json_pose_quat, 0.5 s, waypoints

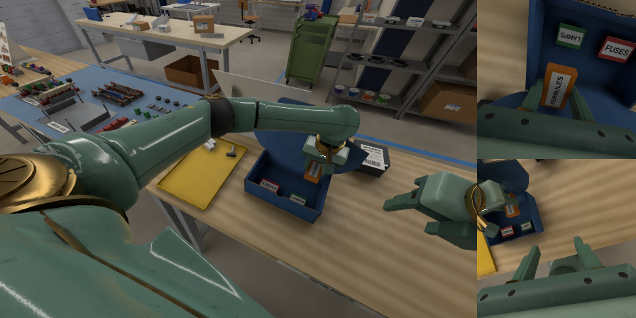R 407 -118 1120, 34 14 -93, 5 -99 -13, 60. L 558 65 966, 13 2 -99, -11 99 1, 43. Base. Head 36 48. Camera 114 45 1424, 54 40 -74, 59 -81 0
{"right": {"position": [0.407, -0.118, 1.120], "rotation": [0.068, -0.982, -0.013, -0.176], "gripper": 0.060}, "left": {"position": [0.558, 0.065, 0.966], "rotation": [0.068, -0.053, 0.996, 0.008], "gripper": 0.043}, "base": [0.000, 0.000, 0.000], "head": [0.633, 0.830]}

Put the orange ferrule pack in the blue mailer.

{"right": {"position": [0.407, -0.117, 1.120]}, "left": {"position": [0.558, 0.068, 0.937], "rotation": [0.068, -0.053, 0.996, 0.005], "gripper": 0.034}, "head": [0.622, 0.829]}
